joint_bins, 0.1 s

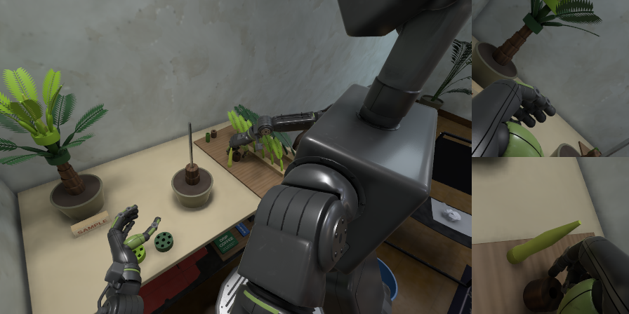R joints 23 54 -49 99 39 -42 8, 466 -279 38, 8 -15 -99, 85 53 -1, 33, tips 15 14 124, 15 80 125, 6 44 75, -10 40 66, -21 39 59. L joints -25 58 -7 106 -1 27 133, 395 254 207, 25 -97 -8, -97 -24 -2, 58, tips 15 -11 124, 21 -83 126, 4 -83 125, -13 -84 122, -28 -85 109. Torso joints 449. Base. Camera 28 416 745, 40 -64 -66, -80 -60 9

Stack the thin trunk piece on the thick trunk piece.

128 128 128 128 128 128 128 85 128 130 128 128 126 128 128 128 128 128 128 128 128 128 128 128 128 128 128 128 128 128 154 128 128 128 128 128 128 128 128 128 128 128 128 128 128 128 128 128 128 128
